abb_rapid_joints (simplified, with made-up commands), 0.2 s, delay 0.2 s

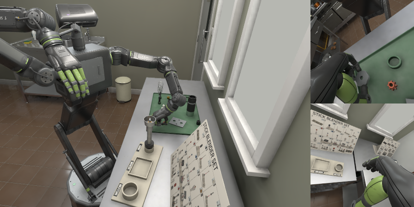R joints 2 137 28 116 120 -62 44, 392 -244 443, 0 0 -100, 100 0 0, 96, tips 15 -12 123, 21 106 124, 4 106 125, -13 107 122, -28 104 102. L joints 81 42 -104 79 123 -80 -113, 419 209 33, 0 0 -100, 78 63 0, 20, tips 16 -22 106, 17 -71 107, 6 -44 67, -10 -41 60, -22 -41 54. Torso joints 445. Base. Camera 953 -516 721, -53 68 -51, 78 63 3
T_ROB_R: MoveAbsJ [2.5,136.7,28.4,116.4,119.6,-61.8,44.2], v10, fine, tool0;
T_ROB_R: g_MoveTo 96.0;
T_ROB_R: Set_thumb [14.9,-12.0,123.1];
T_ROB_R: Set_index [21.1,105.6,124.2];
T_ROB_R: Set_middle [3.9,106.3,125.3];
T_ROB_R: Set_ring [-12.5,106.7,121.6];
T_ROB_R: Set_little [-28.2,104.3,102.2];
T_ROB_L: MoveAbsJ [80.6,42.1,-104.5,79.4,123.4,-79.9,-113.0], v10, fine, tool0;
T_ROB_L: g_MoveTo 20.0;
T_ROB_L: Set_thumb [16.2,-22.2,106.4];
T_ROB_L: Set_index [17.3,-70.7,107.2];
T_ROB_L: Set_middle [6.5,-43.7,66.8];
T_ROB_L: Set_ring [-9.7,-41.4,59.5];
T_ROB_L: Set_little [-21.8,-40.5,53.7];
Set_torso [445.3];
Set_base [0.0,0.0,0.0];

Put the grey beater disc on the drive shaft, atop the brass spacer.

T_ROB_R: MoveAbsJ [2.4,136.7,28.3,116.4,119.6,-61.7,44.2], v10, fine, tool0;
T_ROB_L: MoveAbsJ [90.0,41.8,-102.3,82.7,128.4,-86.2,-104.9], v300, fine, tool0;
T_ROB_L: g_MoveTo 16.1;
T_ROB_L: Set_thumb [16.3,-24.4,105.9];
T_ROB_L: Set_index [17.4,-67.9,106.3];
T_ROB_L: Set_middle [6.5,-43.6,67.4];
T_ROB_L: Set_ring [-9.8,-41.2,59.9];
T_ROB_L: Set_little [-21.7,-40.5,53.6];
